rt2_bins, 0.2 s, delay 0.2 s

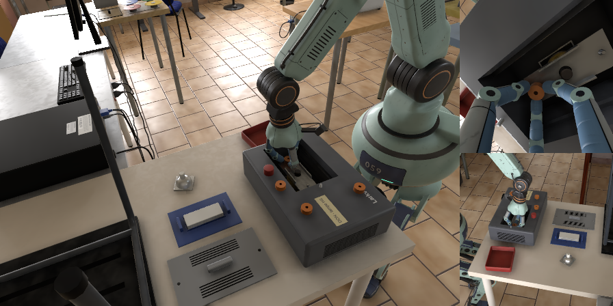R 310 -152 75, -21 -1 -98, 98 7 -21, 22, tips 0 -19 147, 16 9 147, -16 10 147. Base. Camera 825 254 664, -46 -60 -65, -74 67 -9

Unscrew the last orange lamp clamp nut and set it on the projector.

0 128 128 128 128 128 168 247 128 134 126 122 124 125 135 124 124 128 128 128
